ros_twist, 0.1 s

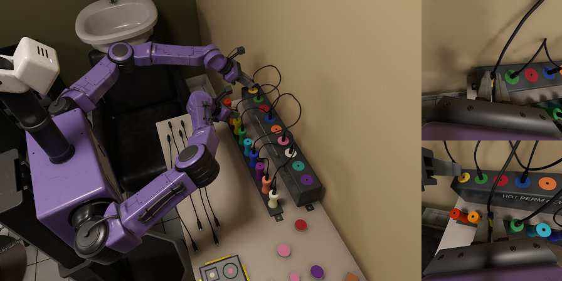R 627 106 129, 70 12 -71, 17 -99 0, 11. L 762 211 146, 64 -30 -71, -43 -90 0, 10. Base. Camera 240 -655 1006, 22 60 -77, 89 -45 -10

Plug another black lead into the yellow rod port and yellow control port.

right_twist: {linear: {x: 0.000, y: 0.000, z: 0.000}, angular: {x: 0.00, y: 0.00, z: 0.00}}
right_gripper: {position: 0.000}
left_twist: {linear: {x: 0.000, y: 0.000, z: 0.000}, angular: {x: 0.00, y: 0.00, z: 0.00}}
left_gripper: {position: 0.000}
cmd_vel: {linear: {x: 0.000, y: 0.000}, angular: {z: 0.00}}
